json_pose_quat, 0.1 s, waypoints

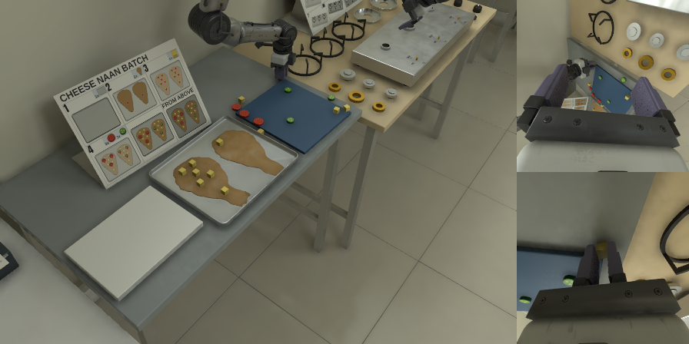R -17 -80 26, 0 0 -100, -68 73 0, 16. L 156 247 292, -64 -31 -71, 64 30 -71, 94. Base. Camera 1310 -779 1065, -63 29 -72, 41 91 1
{"right": {"position": [-0.017, -0.080, 0.026], "rotation": [0.000, -0.365, 0.931, -0.002], "gripper": 0.016}, "left": {"position": [0.156, 0.247, 0.292], "rotation": [0.203, -0.494, -0.781, 0.324], "gripper": 0.094}, "base": [0.000, 0.000, 0.000]}

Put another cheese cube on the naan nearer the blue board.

{"right": {"position": [-0.017, -0.079, 0.062], "gripper": 0.012}, "left": {"rotation": [0.204, -0.487, -0.785, 0.324]}}
